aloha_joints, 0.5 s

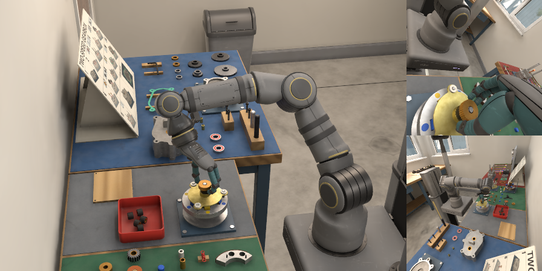R joints -111 -43 -103 83 -8 104 -116, 396 -64 106, 0 0 -100, -59 81 0, 37, tips 13 14 105, 20 64 106, 5 64 105. Torso joints 442. Base. Camera 547 993 979, -12 -82 -56, -99 15 -1
[-1.934, -0.742, -1.795, 1.457, -0.147, 1.811, -2.028, 0.46, 0.013, 0.014, 0.105, 0.020, 0.064, 0.106, 0.005, 0.064, 0.105, 0.442, 0.000, 0.000, 0.000]

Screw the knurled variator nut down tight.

[-1.939, -0.742, -1.797, 1.455, -0.150, 1.815, -2.028, 0.32, 0.013, 0.020, 0.105, 0.020, 0.058, 0.106, 0.005, 0.059, 0.105, 0.442, 0.000, 0.000, 0.000]
